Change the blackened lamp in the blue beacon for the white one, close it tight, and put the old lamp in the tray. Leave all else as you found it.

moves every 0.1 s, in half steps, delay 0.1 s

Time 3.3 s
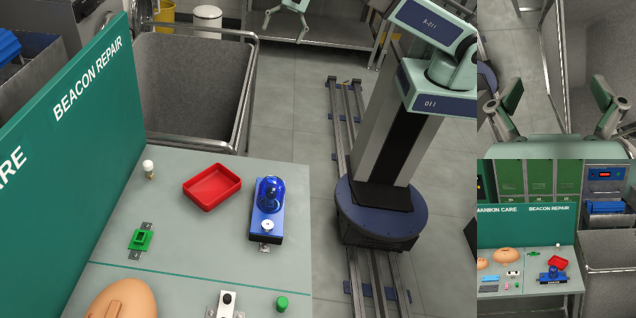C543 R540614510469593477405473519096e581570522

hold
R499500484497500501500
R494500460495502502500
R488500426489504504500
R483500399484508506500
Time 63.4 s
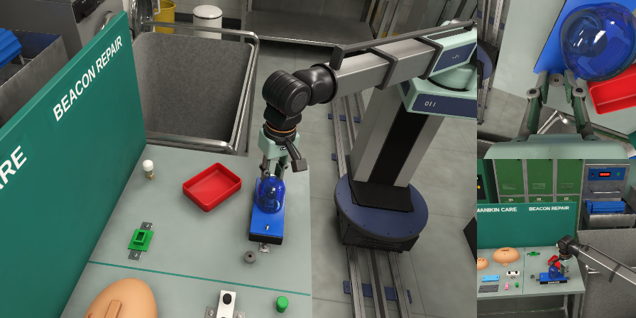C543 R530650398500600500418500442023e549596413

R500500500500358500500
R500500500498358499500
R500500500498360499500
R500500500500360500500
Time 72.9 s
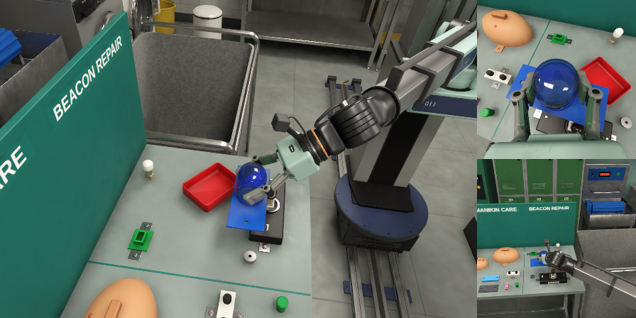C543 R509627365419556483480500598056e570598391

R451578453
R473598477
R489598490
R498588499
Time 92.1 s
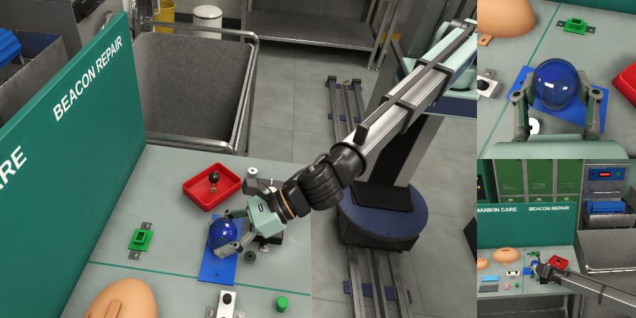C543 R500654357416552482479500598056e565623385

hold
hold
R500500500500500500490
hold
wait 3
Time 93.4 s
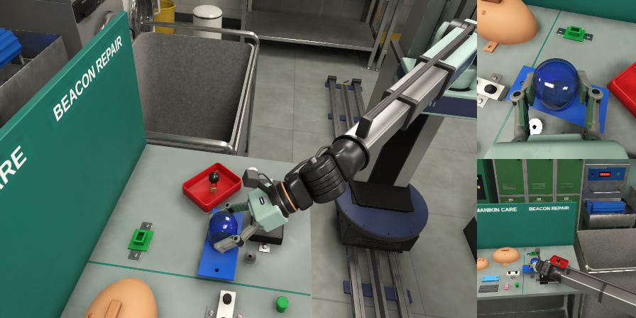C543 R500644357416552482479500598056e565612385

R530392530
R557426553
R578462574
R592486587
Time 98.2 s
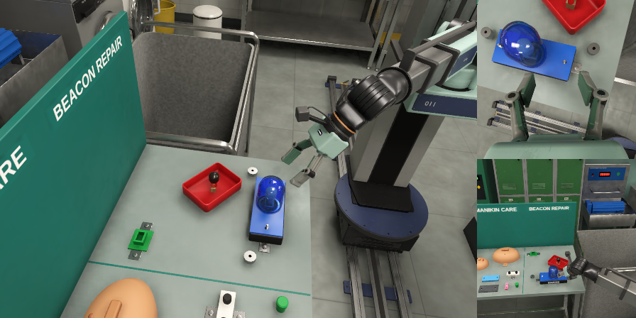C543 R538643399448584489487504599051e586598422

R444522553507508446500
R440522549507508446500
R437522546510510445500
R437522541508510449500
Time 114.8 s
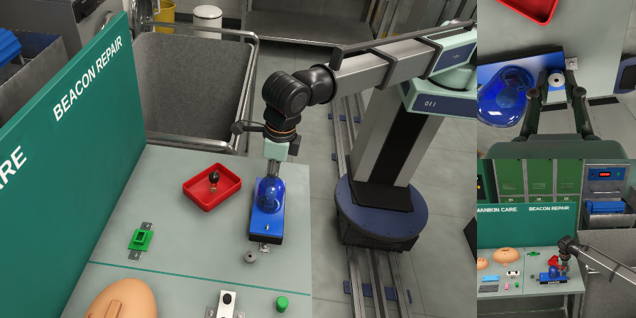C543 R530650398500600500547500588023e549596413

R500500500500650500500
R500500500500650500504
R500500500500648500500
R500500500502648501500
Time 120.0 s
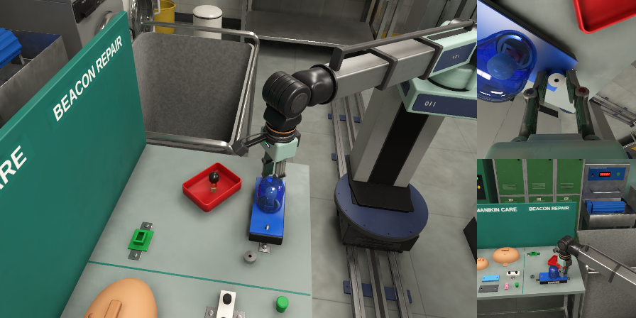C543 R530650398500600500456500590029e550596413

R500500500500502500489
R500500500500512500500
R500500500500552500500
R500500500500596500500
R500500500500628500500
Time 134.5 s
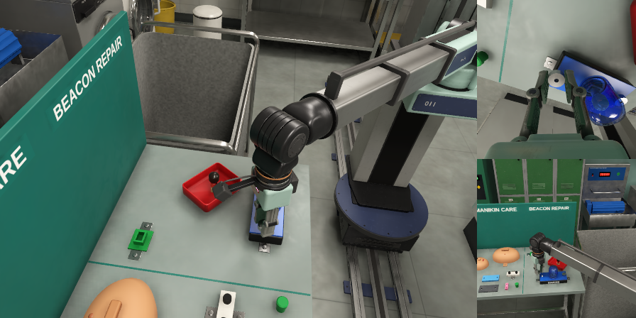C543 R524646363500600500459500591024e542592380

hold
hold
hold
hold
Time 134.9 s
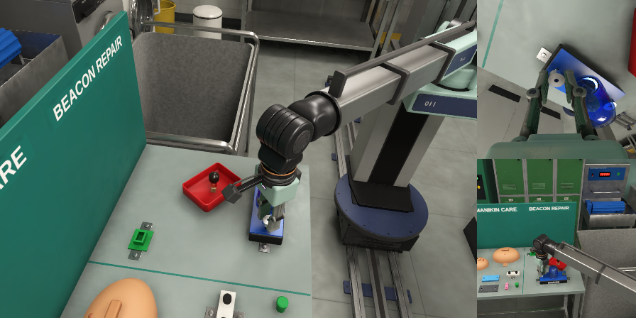C543 R525647365500600500451500587024e543593381

R500500500
R500502500
R500506500
R500510500
R500512500
R500512500
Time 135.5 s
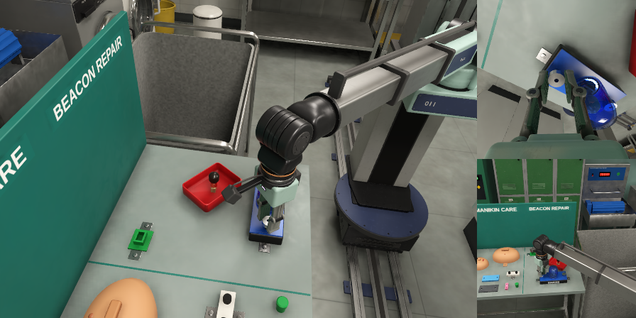C543 R525648365500600500451500587024e543594381

R500512500
R500510500
R500508500
R500504500
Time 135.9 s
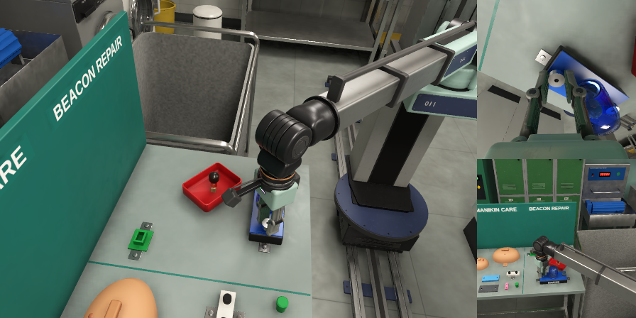C543 R525650365500600500451500587024e543595381

hold
hold
R500504500500548500500
R500504500500594500500
R500504500500630500500
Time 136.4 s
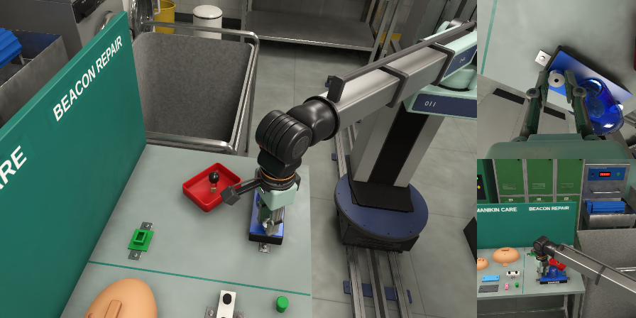C543 R525650365500600500473500596024e543595382

R500504500500640500500
R500504500500644500500
R500504500500644500500
R500504500500644500500
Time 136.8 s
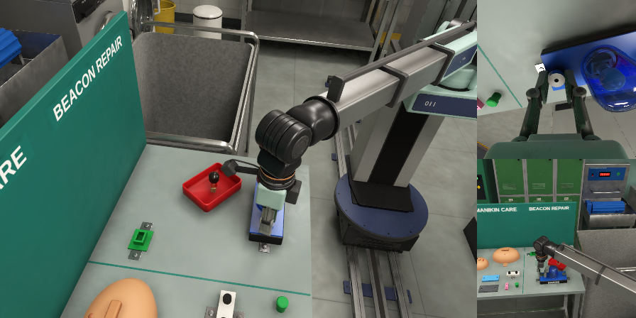C543 R525650365500600500554500584024e543595382

R500504500500644500500
R500504500500644500500
R500504500500644500500
R500504500500644500500
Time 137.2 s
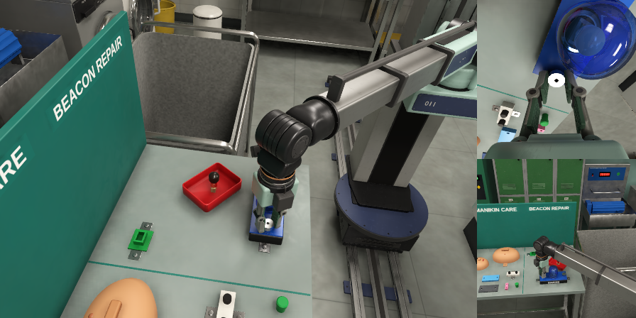C543 R525650365500600500599500514024e543595382

R500504500500644500500
R500504500500644500500
R500504500500644500500
R500504500500644500500
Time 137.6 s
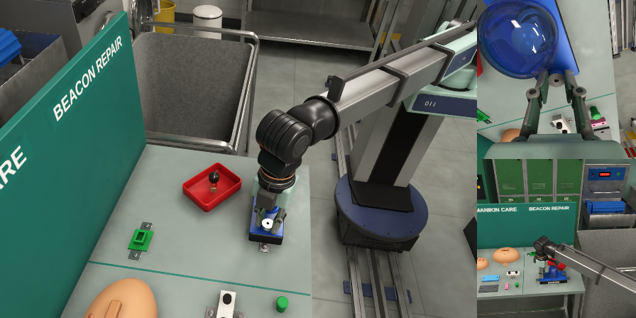C543 R525650365500600499576500434024e543595382

R500504500500644500500
R500504500500644500500
R500504500501644498500
R500504500501644498500
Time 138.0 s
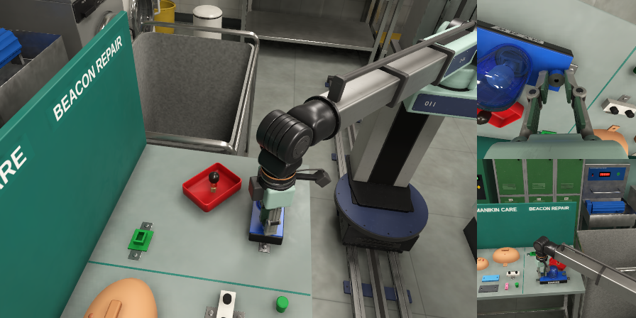C543 R525650365500600500500500400024e543595382

R500504500500644500500
R500504500500644500500
R500504500500644500500
R500504500500644500500
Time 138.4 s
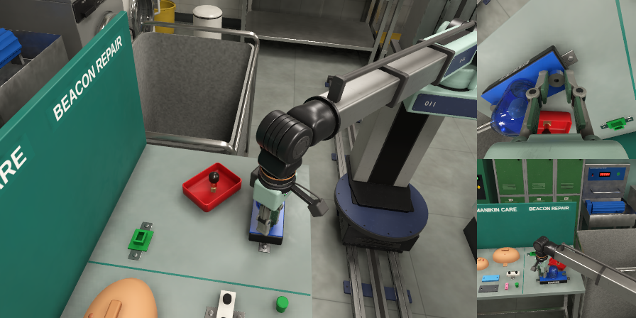C543 R525650365500600500424500435024e543595382

R500504500500644500500
R500504500500644500500
R500504500500636500500
R500504500500594500500
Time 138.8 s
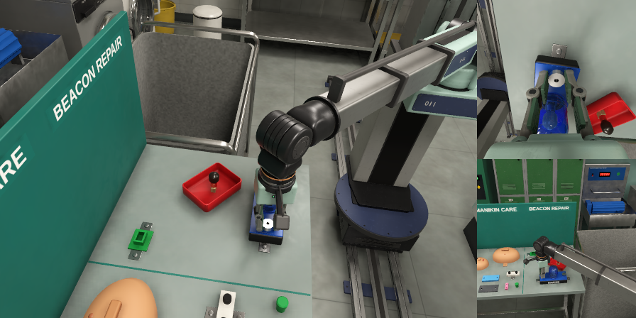C543 R525650365500600500401500514024e543595382

R500504500500538500510
R500504500500464500506
R500502500501406498500
R500502500501368498500
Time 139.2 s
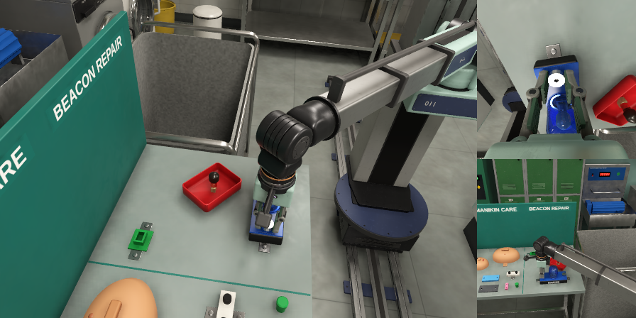C543 R525650365500600500401500510024e543595382

R500502500500354500500
R500500500500352500500
R500498500500352500500
R500498500500352500500
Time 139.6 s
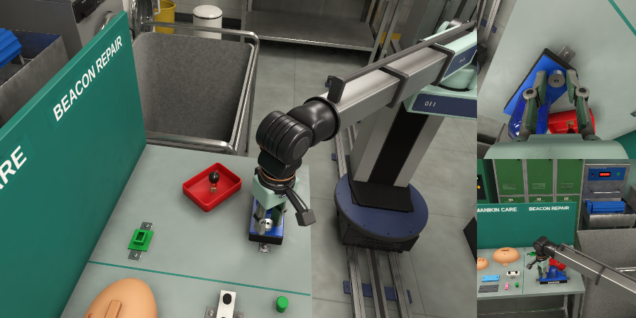C543 R525650365500600500429500430030e543596382

R500498500500352500500
R500498500500352500500
R500500500500352500500
R500500500500350500500
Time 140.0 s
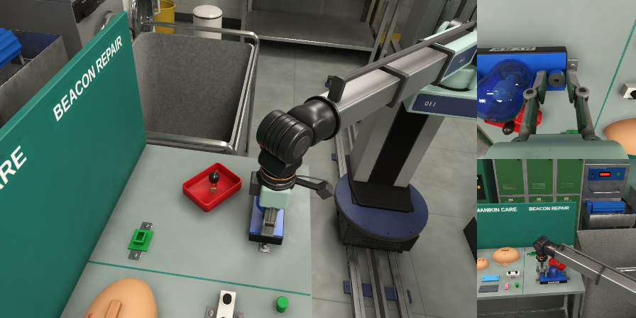C543 R525650365499600500510500401030e544595382

R500500500500350500500
R500500500500352500500
R500500500500352500500
R500500500500352500500
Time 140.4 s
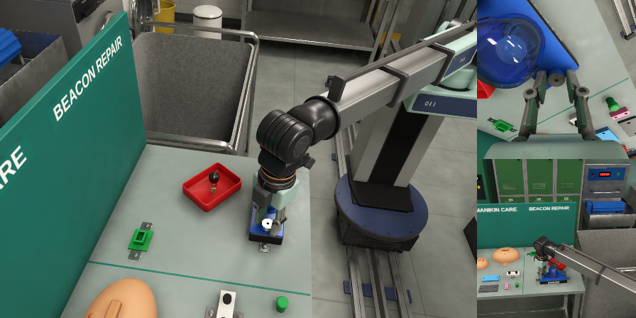C543 R525650365500600500584500446030e543595382

R500500500500352500500
R500500500500352500500
R500500500500352500500
R500500500500352500500
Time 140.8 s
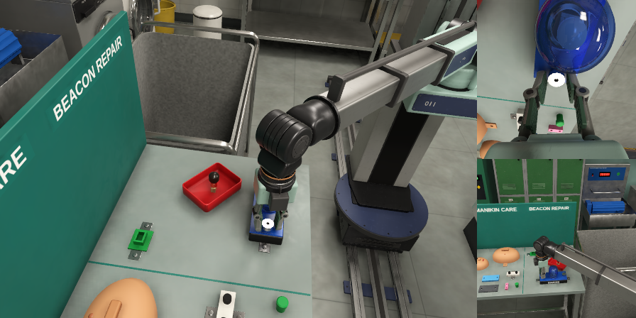C543 R525650365500600499595500532030e543595382

R500500500500352500500
R500500500500352500500
R500500500500352500500
R500500500500352500500
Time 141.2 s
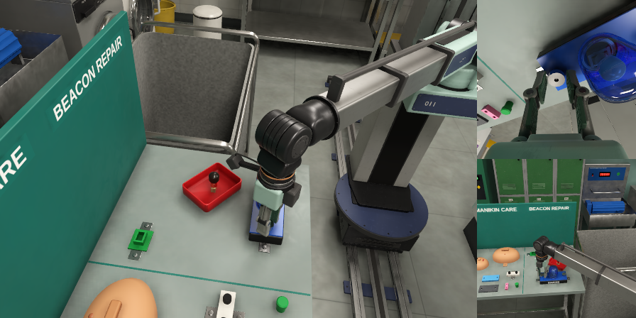C543 R525650365500600500535500594030e543595382

R500500500500360500500
R500500500500402500500
R500500500500460500489
R500500500500538500500
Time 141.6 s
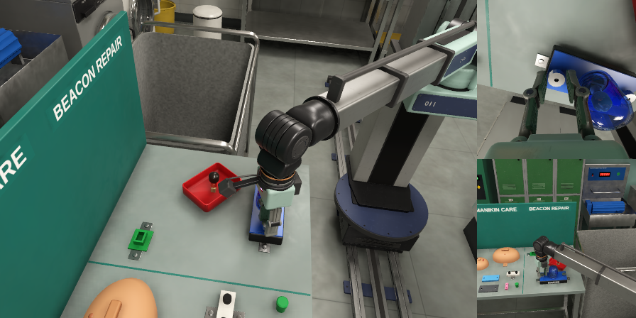C543 R525650365500600500472500596030e543595382

R500500500500596500500
R500500500500632500500
R500500500500644500500
R500500500500648500493
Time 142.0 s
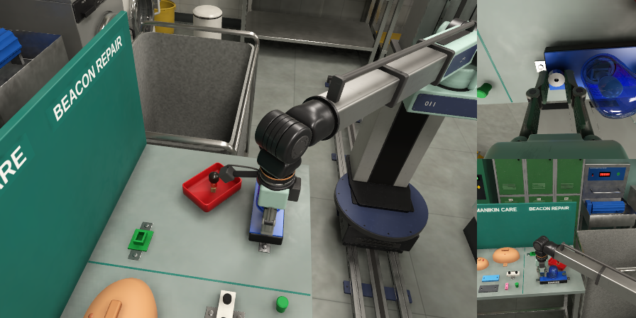C543 R525650365500600500538500593023e543595382

R500500500500650500500
R500500500502650501504
R500500500502648501500
R500500500500648500500
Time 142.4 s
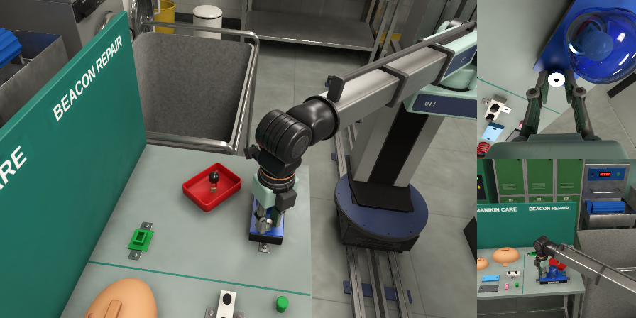C543 R525650365500600500596500528023e543595382

R500500500500648500500
R500500500500648500500
R500500500500648500500
R500500500500648500500
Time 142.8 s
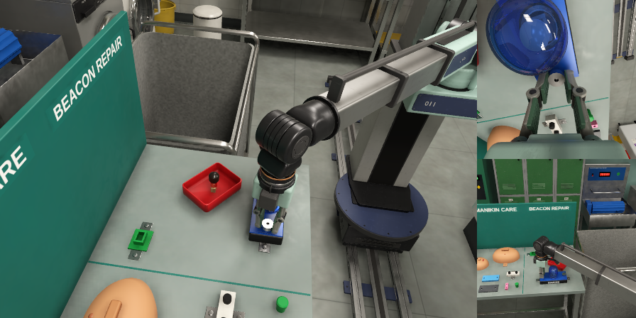C543 R525650365500600500582500443023e543595382

R500500500500650500500
R500500500500650500500
R500500500500648500500
R500500500500648500500
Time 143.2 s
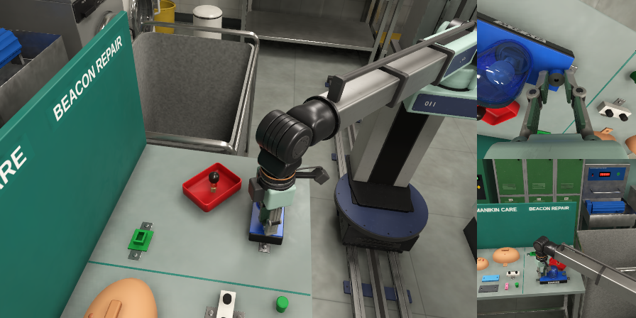C543 R525650365500600500507500400023e543595382

R500502500500648500500
R500500500500648500500
R500500500500648500500
R500500500500648500500
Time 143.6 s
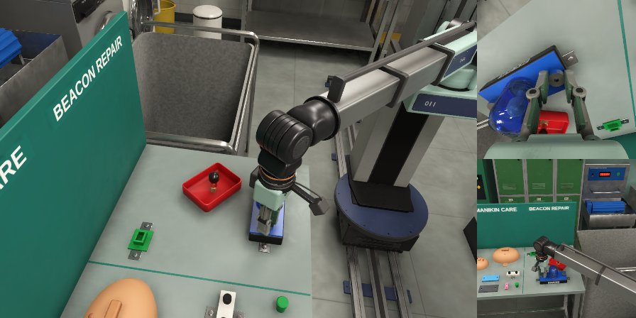C543 R525650365500600500427500432023e543595382

R500500500500648500500
R500500500500648500500
R500500500500642500500
R500500500500600500500
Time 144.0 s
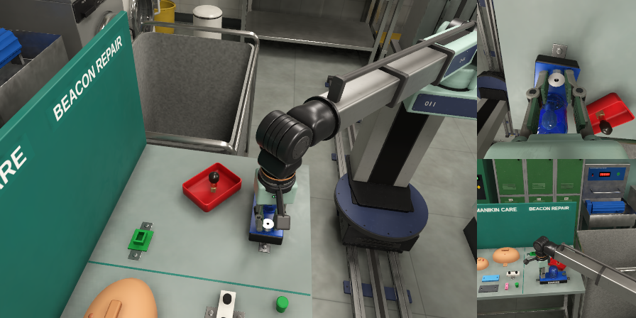C543 R525650365500600500401500514023e543595382

R500500500500552500500
hold
hold
hold
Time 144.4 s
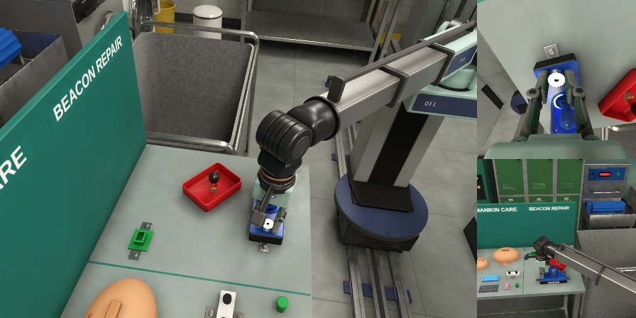C543 R525650365500600500407500536023e543595382

R500500500500498500510
R500500500500488500506
R500500500500446500500
R500500500500400500500
R500500500500368500500
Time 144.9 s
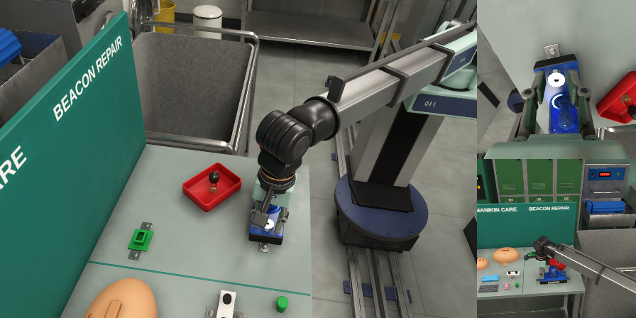C543 R525650365500600500402500519033e543595382

R500500500500356500500
R500500500500352500500
R500500500500352500500
R500500500500352500500
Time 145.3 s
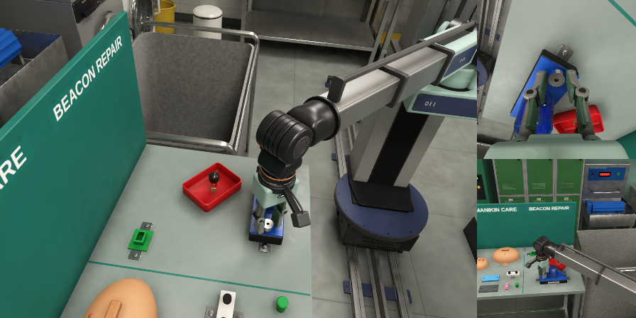C543 R525650365500600500422500438029e543595382

R500500500500352500500
R500500500500352500500
R500500500500352500500
R500500500500352500500
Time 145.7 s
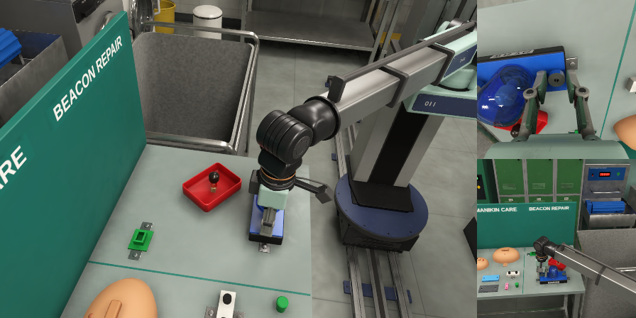C543 R525650365500600500499500400029e544595382

R500500500500350500500
R500500500500350500500
R500500500500352500500
R500500500500352500500
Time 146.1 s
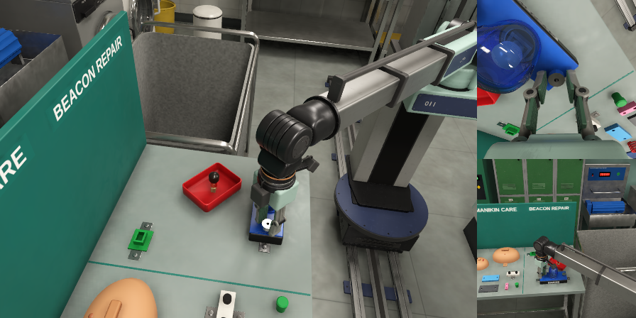C543 R525650365500600499578500437029e543595382

R500500500500352500500
R500500500500352500500
R500500500500352500500
R500502500500352500500
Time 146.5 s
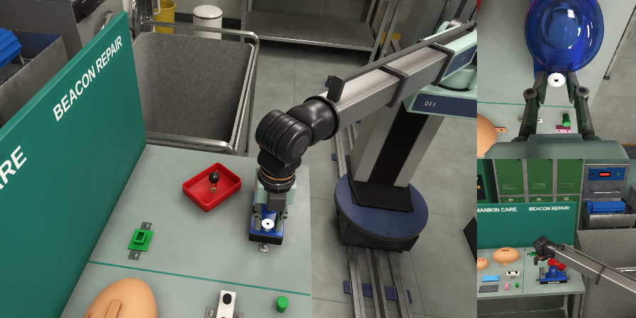C543 R525650365500600500598500521029e543595382

R500502500500352500500
R500500500500352500500
R500500500500352500500
R500500500500352500500
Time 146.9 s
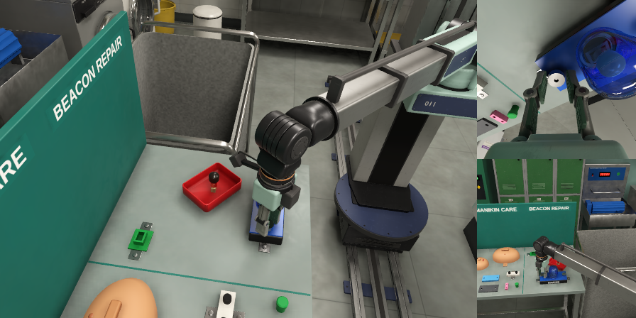C543 R525650365500600500545500589029e543596382

R500500500500360500500
R500500500500404500500
R500500500500460500489
R500500500500536500500
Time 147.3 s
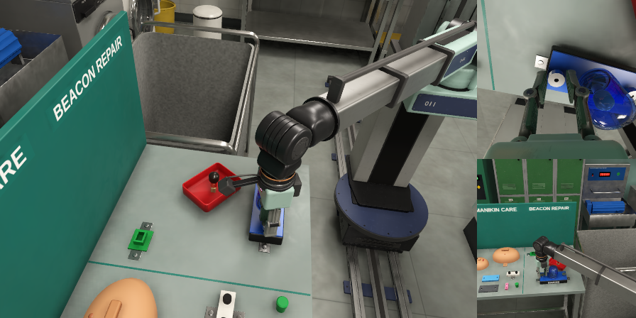C543 R525650365500600500474500596029e543596381

R500500500500596500500
R500500500500634500500
R500500500500646500500
R500500500499648502493
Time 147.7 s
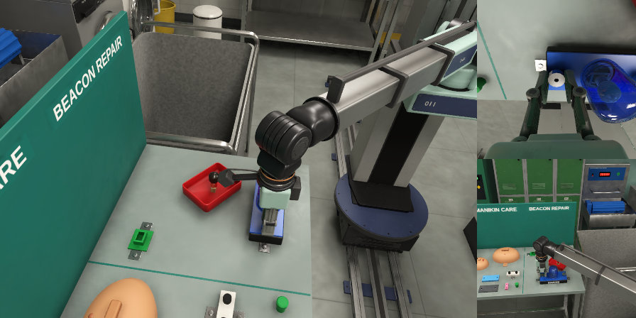C543 R525650365500600500528500596023e543596382

R500500500499648502500
R500500500500648500504
R500500500500648500500
R500500500500648500500
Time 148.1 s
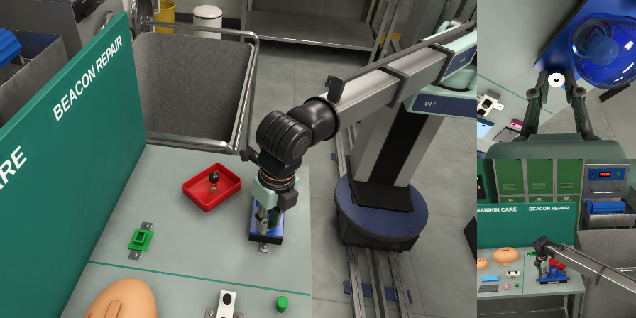C543 R525650365500600500592500539023e543596382

R500500500500648500500
R500500500500648500500
R500500500500648500500
R500500500500648500500
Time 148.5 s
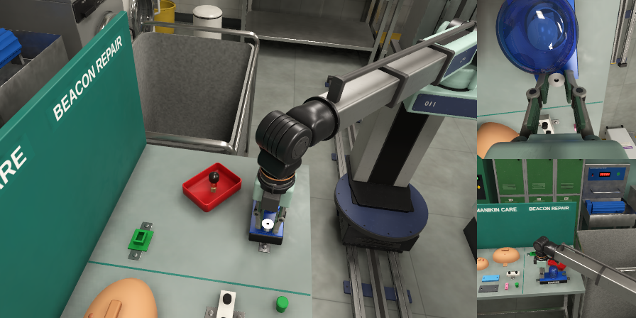C543 R525650365500600500588500453023e543596382

R500500500500650500500
R500500500500650500500
R500500500500648500500
R500500500500648500500
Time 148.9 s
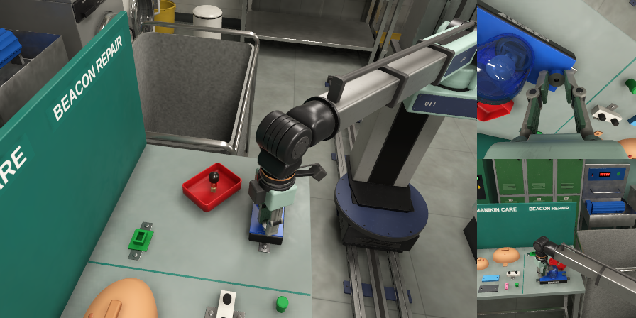C543 R525650365500600500518500402023e543596382

R500500500500648500500
R500500500500648500500
R500500500500648500500
R500500500500648500500
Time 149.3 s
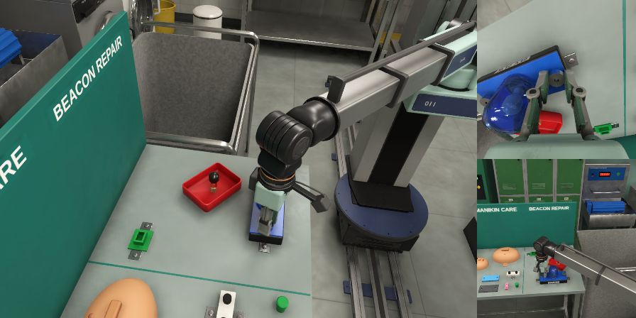C543 R525650365500600500435500424023e543596382

R500500500500650500500
R500500500500650500500
R500500500500640500500
R500500500500596500500
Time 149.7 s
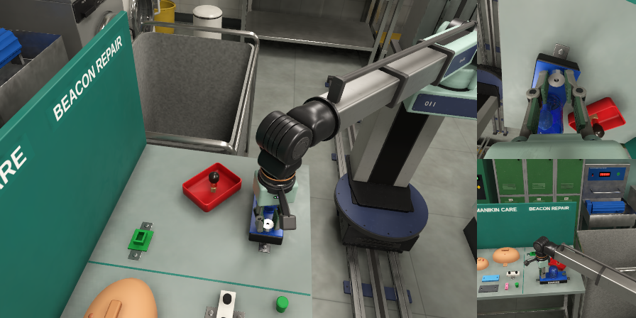C543 R525650365500600500400500504023e543596382

R500500500500538500510
R500500500500464500506
R500500500500408500500
R500500500500372500500
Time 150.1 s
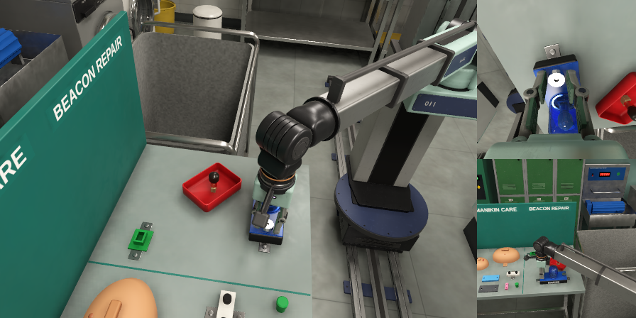C543 R525650365500600500402500519033e543596382

R500500500500360500500
R500500500500358500500
R500500500500358500500
R500500500500356500500
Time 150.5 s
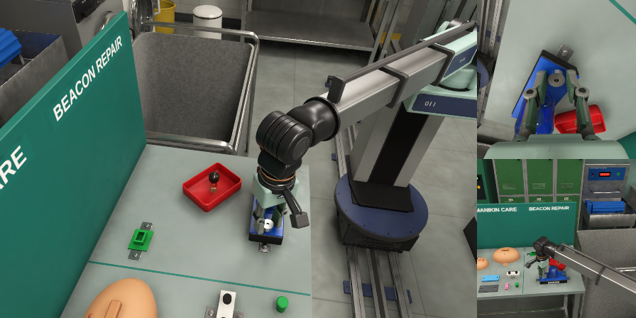C543 R525650365500600500419500441029e543596382

R500500500500356500500
R500500500500356500500
R500500500500358500500
R500500500500358500500
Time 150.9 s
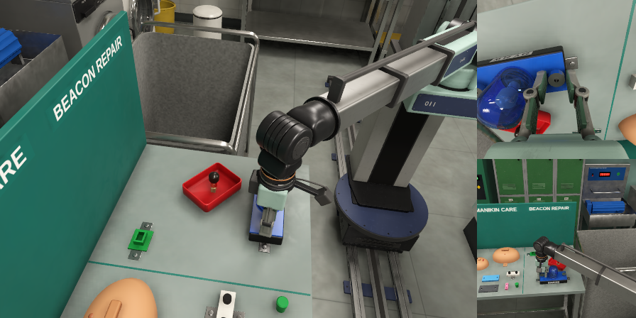C543 R525650365500600500493500400029e543596382

R500500500500358500500
R500500500500356500500
R500500500500356500500
R500500500500356500500
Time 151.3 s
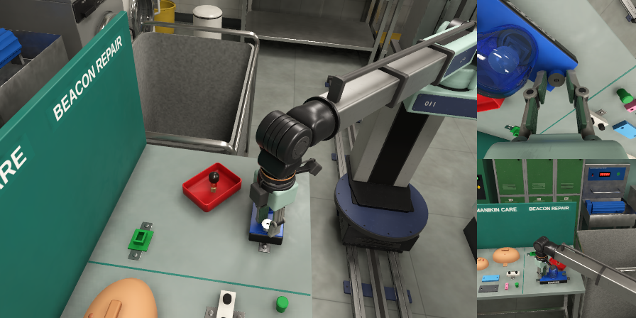C543 R525650365500600499571500430029e543596382

R500500500500356500500
R500500500500356500500
R500500500500358500500
R500500500500358500500
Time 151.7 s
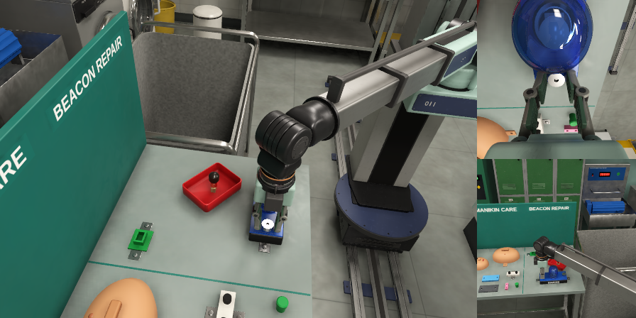C543 R525650365500600500600500509029e543596382

R500500500500358500500
R500500500500356500500
R500500500500356500500
R500500500500356500500
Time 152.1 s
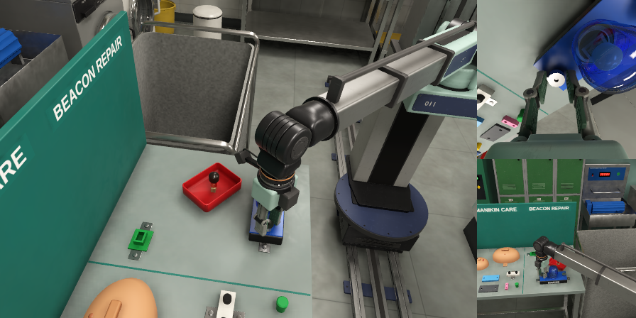C543 R525650365500600500558500581029e543596382

R500500500500358500500
R500500500500358500500
R500500500500364500500
R500500500498404499500
